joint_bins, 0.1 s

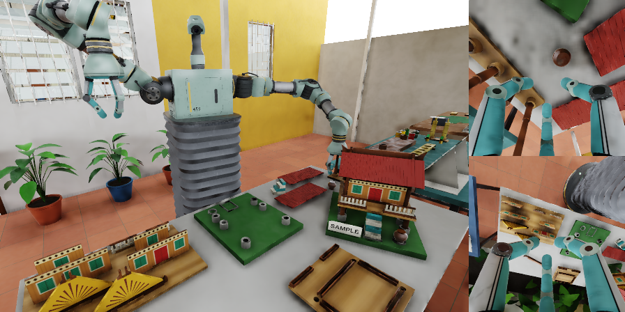R joints -13 130 22 113 -81 95 93, 375 -362 441, 0 0 -100, 0 100 0, 29, tips 0 -23 147, 20 11 147, -20 11 147. L joints 80 82 -110 91 -112 70 -92, 364 563 79, 0 0 -100, 12 -99 0, 52, tips 0 34 147, 29 -17 147, -29 -17 147. Torso joints 436. Base. Camera 1104 -328 530, -86 40 -33, 43 90 -2

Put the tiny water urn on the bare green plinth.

128 128 128 128 128 128 128 53 128 128 128 128 128 128 128 128 128 128 127 130 130 126 130 144 93 128 128 128 128 128 128 128 128 128 128 128 128 128
